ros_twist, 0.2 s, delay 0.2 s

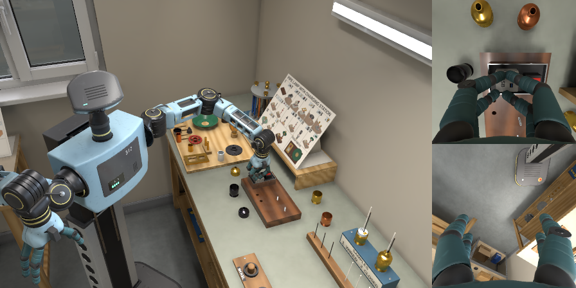R 268 -392 424, 0 0 -100, 0 100 0, 112, tips 19 -66 131, 19 66 131, -19 66 131, -19 -66 131. L 414 491 94, -12 10 -99, 64 77 0, 0, tips 19 9 128, 19 -5 126, -19 -15 129, -19 4 126. Base. Camera 895 -659 1175, -42 69 -59, 85 52 0

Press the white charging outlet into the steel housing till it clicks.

right_twist: {linear: {x: 0.008, y: 0.006, z: 0.000}, angular: {x: -0.01, y: 0.01, z: 0.00}}
right_gripper: {position: 0.112}
right_thumb: {thumb_x: 0.000, thumb_y: 0.000, thumb_z: 0.000}
right_index: {index_x: 0.000, index_y: 0.000, index_z: 0.000}
right_middle: {middle_x: 0.000, middle_y: 0.000, middle_z: 0.000}
right_ring: {ring_x: 0.000, ring_y: 0.000, ring_z: 0.000}
left_twist: {linear: {x: -0.032, y: 0.009, z: 0.060}, angular: {x: -0.02, y: 0.01, z: 0.16}}
left_gripper: {position: 0.055}
left_thumb: {thumb_x: 0.001, thumb_y: 0.137, thumb_z: 0.014}
left_index: {index_x: 0.000, index_y: -0.158, index_z: 0.016}
left_middle: {middle_x: 0.000, middle_y: -0.155, middle_z: 0.022}
left_ring: {ring_x: 0.000, ring_y: 0.153, ring_z: 0.016}
cmd_vel: {linear: {x: 0.000, y: 0.000}, angular: {z: 0.00}}
